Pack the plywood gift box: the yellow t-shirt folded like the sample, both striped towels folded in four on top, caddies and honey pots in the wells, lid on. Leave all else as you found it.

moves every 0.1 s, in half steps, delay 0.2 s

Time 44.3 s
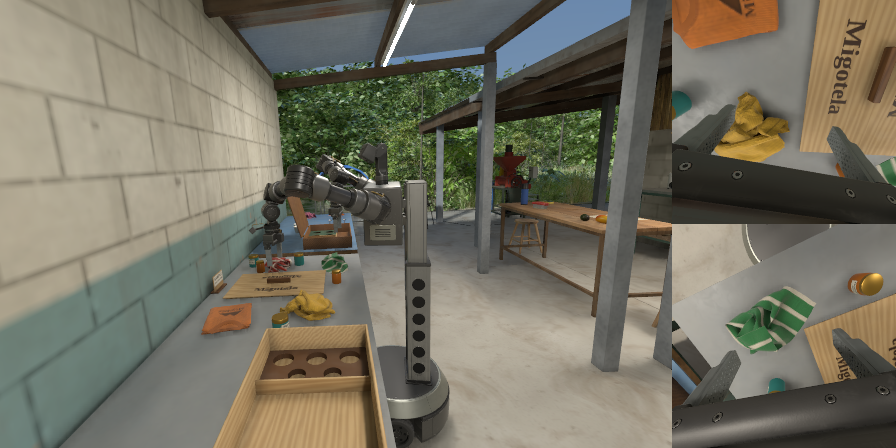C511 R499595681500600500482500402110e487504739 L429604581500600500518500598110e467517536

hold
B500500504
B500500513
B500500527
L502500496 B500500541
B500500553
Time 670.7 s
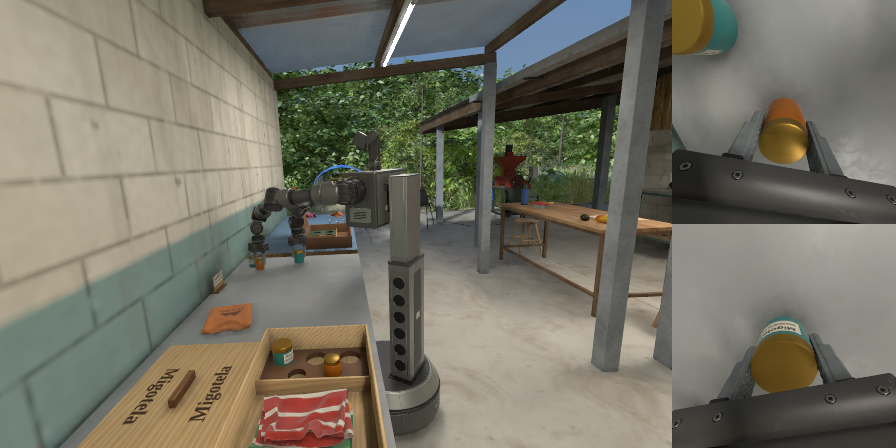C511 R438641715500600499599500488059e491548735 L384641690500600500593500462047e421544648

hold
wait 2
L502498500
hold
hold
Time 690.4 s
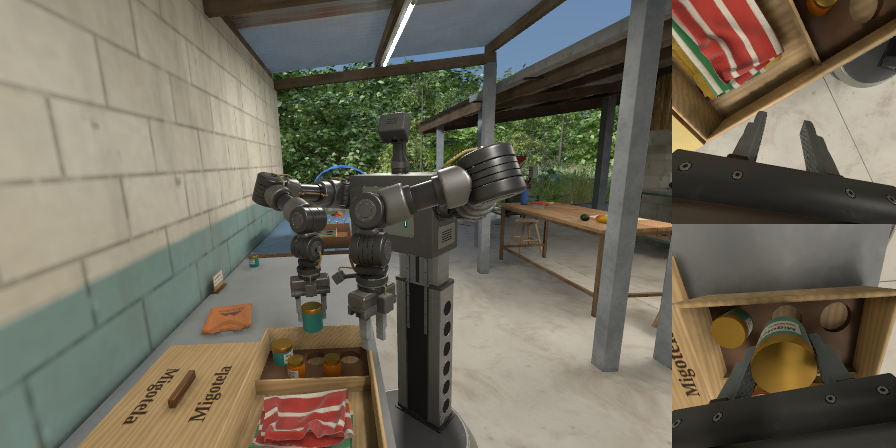C511 R477617466500600500599500513059e445523512 L518603410500600500571500570038e574512400

R500566500e507542489 L521498488e520494498
R500564500e507546491 L513500493
R500556500e503542494
R500548502
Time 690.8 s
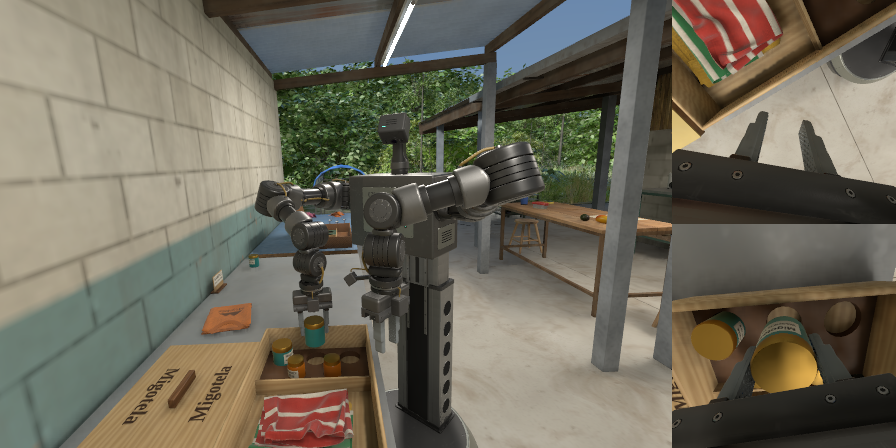C511 R478629466500600500599500512059e447531510 L523602408500600500571500570038e579512399

R500534502
R502526502
R500512500
hold
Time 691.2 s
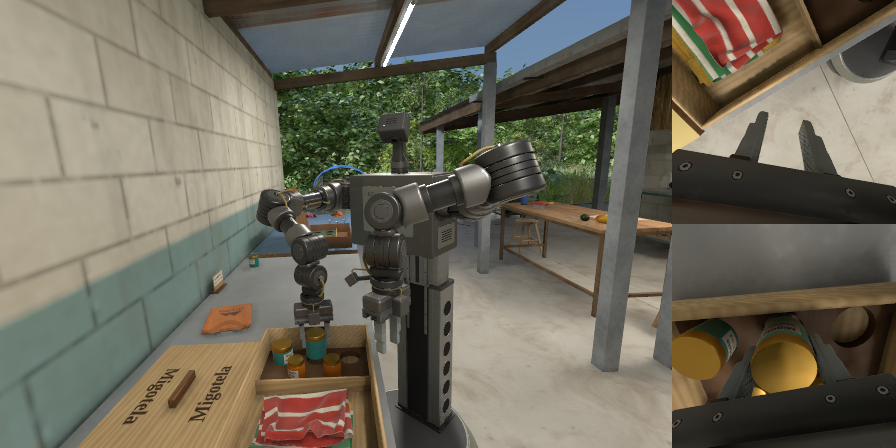C511 R478636466500600500599500512059e447537509 L523603408500600500571500570038e579511399

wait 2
R500500500
R500504500
R500506500
R500508500
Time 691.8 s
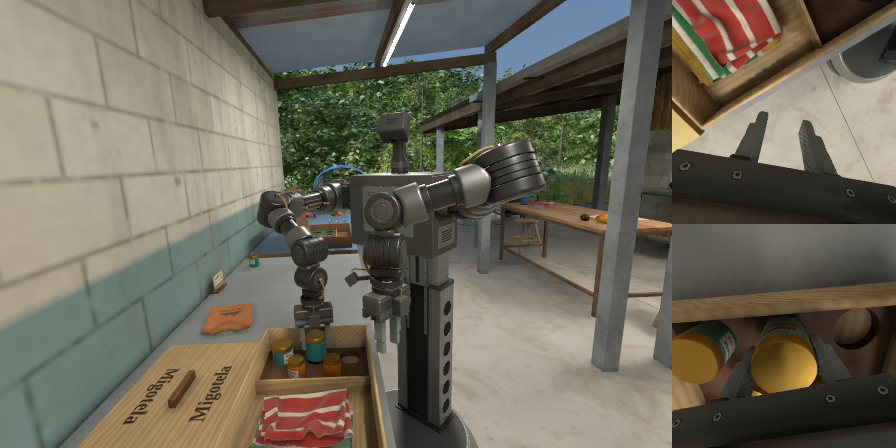C511 R478637466500600500599500513059e447538509 L523603408500600500571500570038e579511399

R500508500
R500508500
R500508500
R500508500
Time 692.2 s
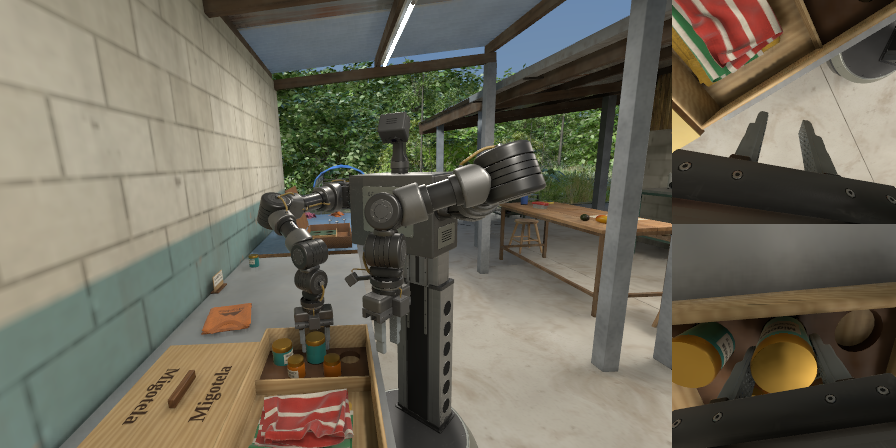C511 R478639466500600500599500513059e447539509 L523603408500600500571500570038e579511399

R502508502
R502508502
R500508500
R500508500
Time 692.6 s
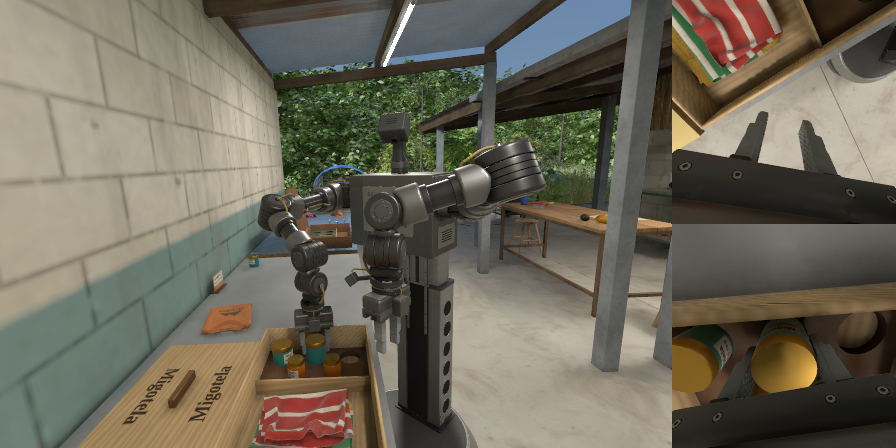C511 R478641466500600500599500513059e448540509 L523603408500600500571500570038e579511399

R500508500
R500508500
R500508500
R500508500
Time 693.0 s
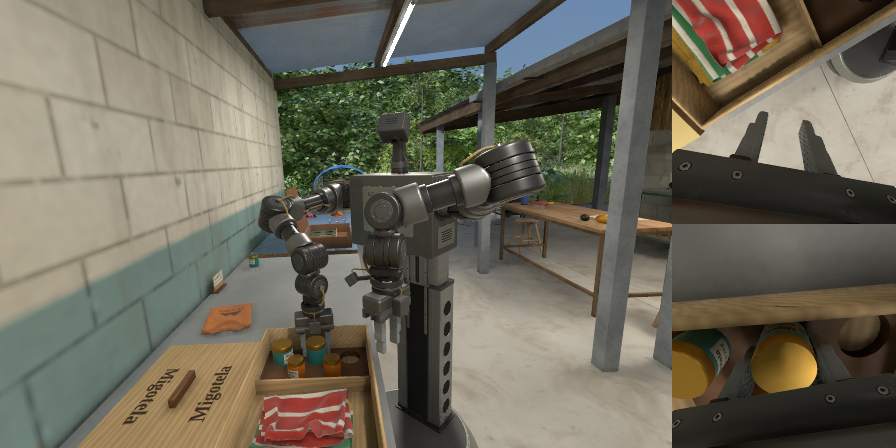C511 R478643466500600500599500513059e448542508 L523603408500600500571500570038e579511399

R500506500
R500498500
hold
hold
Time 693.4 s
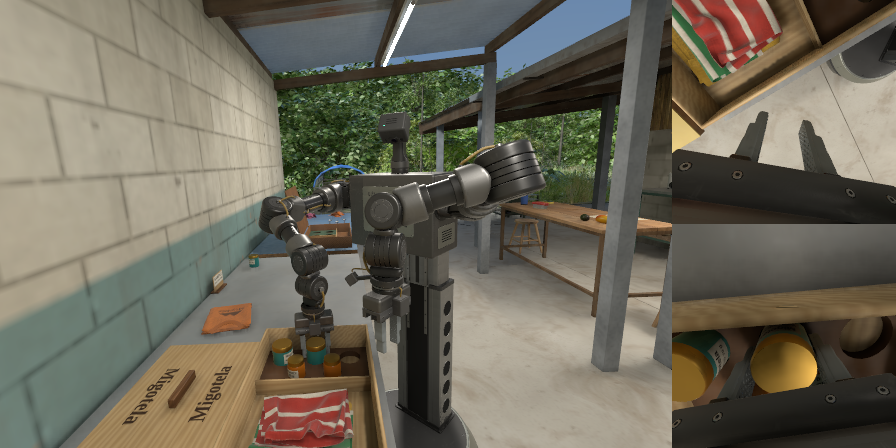C511 R478643466500600500599500513059e448542508 L523603408500600500571500570038e579511399

hold
hold
hold
R500500502500500500510
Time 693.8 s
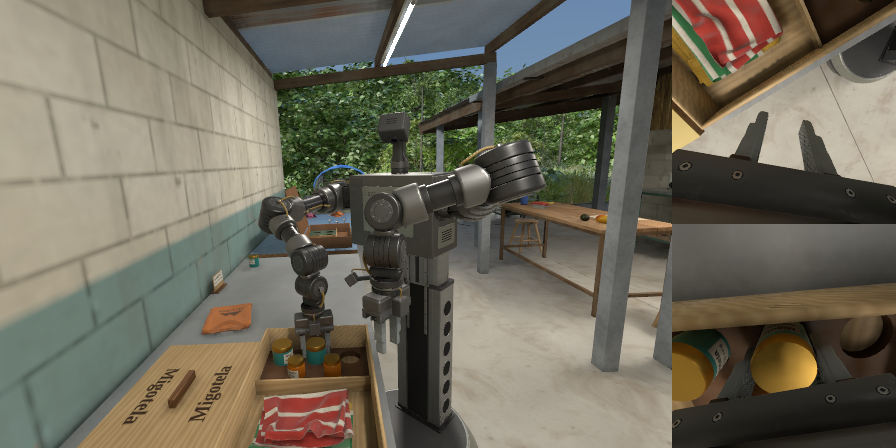C511 R478643466500600500599500513059e448542508 L523603408500600500571500570038e579511399

R500500500500500500509
hold
R500500500
hold
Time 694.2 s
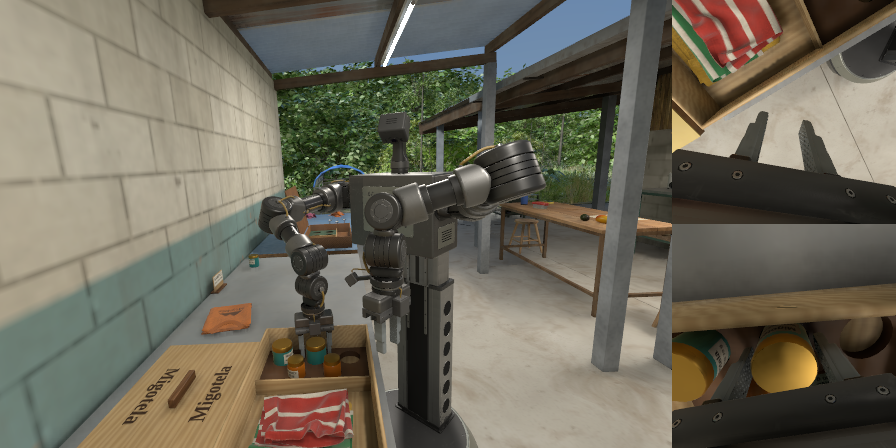C511 R478643466500600500599500513068e448542508 L523603408500600500571500570038e579511399

hold
R500488500
R500472500
R500452500
R500440502
R500434502
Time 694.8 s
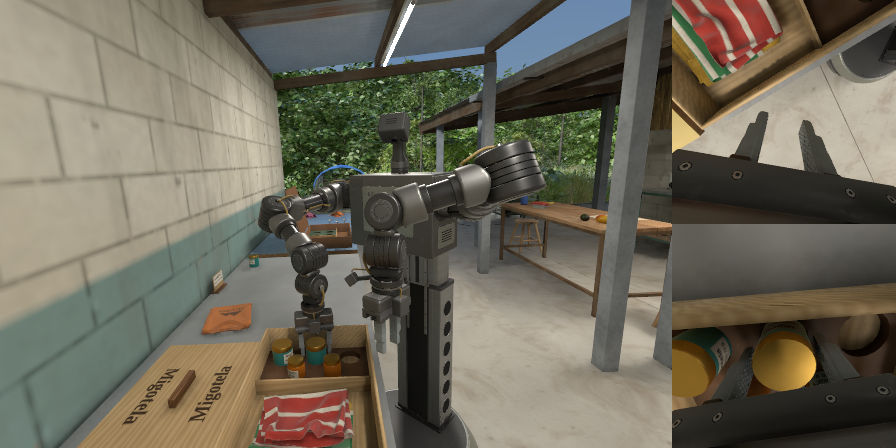C511 R478640466500600500599500513068e447539509 L523603408500600500571500570038e579511399

R500434502500500500503
R495436508500498502500
R492438517502496500508e486448517
R485442527502494500500e482448524
